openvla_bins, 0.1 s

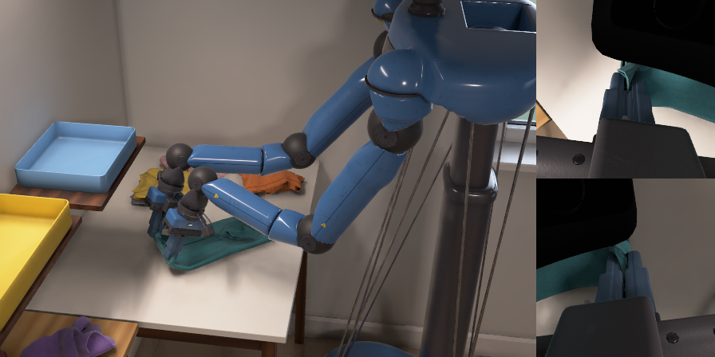R -308 144 2047, -34 90 28, -79 -12 -60, 7. L -253 195 1964, -40 84 35, 79 13 60, 5. Base. Camera 1232, 0 -86 -51

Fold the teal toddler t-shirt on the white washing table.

134 121 127 128 128 128 20 134 121 128 128 128 128 18 128 128 128
